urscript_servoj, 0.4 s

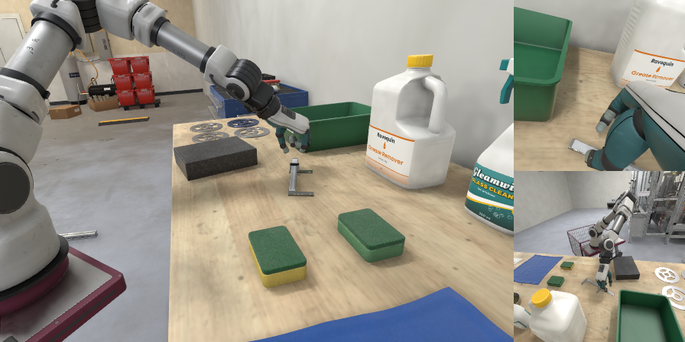R joints 155 -47 113 113 91 24 -25, 846 -370 946, 29 11 -95, 38 -92 0, 16, tips 15 25 124, 15 68 125, 6 44 75, -10 40 66. Camera 164 -666 1207, 78 48 -40, 50 -86 -5
servoj([2.7011, -0.8186, 1.9658, 1.9795, 1.5841, 0.4205, -0.4363])
rq_move(213)
set_thumb([0.015, 0.025, 0.124])
set_index([0.015, 0.068, 0.125])
set_middle([0.006, 0.044, 0.075])
set_ring([-0.010, 0.040, 0.066])

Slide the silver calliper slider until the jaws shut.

servoj([2.7149, -0.8564, 1.9740, 1.9971, 1.7496, 0.4510, -0.5349])
rq_move(214)
set_index([0.016, 0.068, 0.125])
